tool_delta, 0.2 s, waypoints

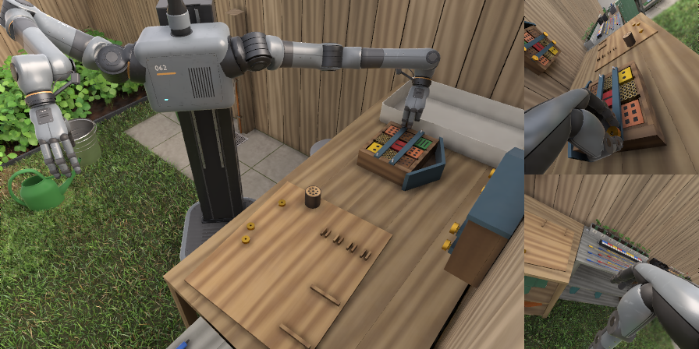R -518 593 728, 1 100 0, 37 -1 -93, 96, tips 17 -13 122, 29 106 123, 6 107 125, -18 107 121. L 501 847 1161, 0 100 -1, 37 1 93, 15, tips 17 -30 123, 25 -61 124, 6 -63 124, -13 -42 57. Base. Camera 946, -4 68 73, 100 5 0

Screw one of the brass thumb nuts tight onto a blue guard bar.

R500501500500499501500t500500500 L498501500499501517486t502477492i499511496m500512495r500501500 B500500500
